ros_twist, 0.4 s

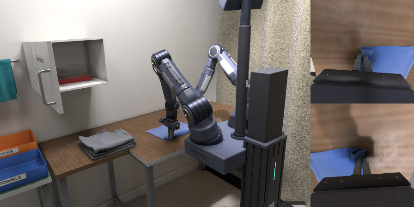R 430 -113 19, 13 1 -99, -99 -7 -13, 5. L 415 107 20, 13 1 -99, 99 6 13, 7. Base. Camera -726 942 665, 81 -52 -28, -55 -83 -6

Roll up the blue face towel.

right_twist: {linear: {x: -0.009, y: -0.003, z: 0.024}, angular: {x: -0.03, y: 0.61, z: -0.02}}
right_gripper: {position: 0.006}
left_twist: {linear: {x: -0.009, y: 0.002, z: 0.025}, angular: {x: -0.04, y: 0.61, z: 0.01}}
left_gripper: {position: 0.004}
cmd_vel: {linear: {x: 0.000, y: 0.000}, angular: {z: 0.000}}
